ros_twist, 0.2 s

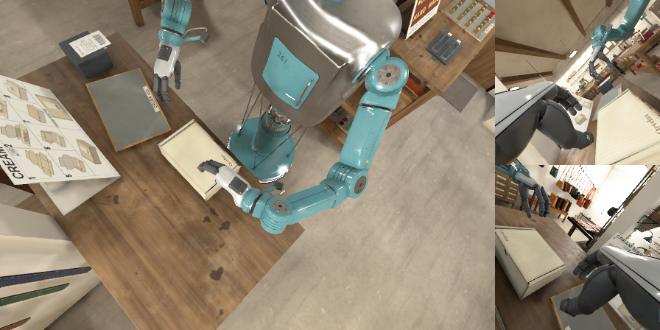R 483 -184 163, 12 21 -97, 91 37 19, 53, tips 15 13 125, 21 80 125, 4 81 125. L 563 97 155, 13 -60 -79, -16 77 -62, 46, tips 15 -16 124, 21 -77 126, 5 -77 125. Base. Camera 716 245 822, -35 -14 -93, -71 68 16

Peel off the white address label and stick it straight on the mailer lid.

right_twist: {linear: {x: -0.015, y: -0.238, z: 0.018}, angular: {x: 0.18, y: -0.13, z: 0.08}}
right_gripper: {position: 0.046}
right_thumb: {thumb_x: 0.000, thumb_y: -0.004, thumb_z: -0.005}
right_index: {index_x: 0.000, index_y: -0.002, index_z: 0.000}
right_middle: {middle_x: 0.000, middle_y: 0.000, middle_z: 0.000}
left_twist: {linear: {x: 0.000, y: 0.000, z: 0.000}, angular: {x: 0.00, y: 0.00, z: 0.00}}
left_gripper: {position: 0.046}
left_thumb: {thumb_x: 0.000, thumb_y: 0.000, thumb_z: 0.000}
left_index: {index_x: 0.000, index_y: 0.000, index_z: 0.000}
left_middle: {middle_x: 0.000, middle_y: 0.000, middle_z: 0.000}
cmd_vel: {linear: {x: 0.000, y: 0.000}, angular: {z: 0.00}}
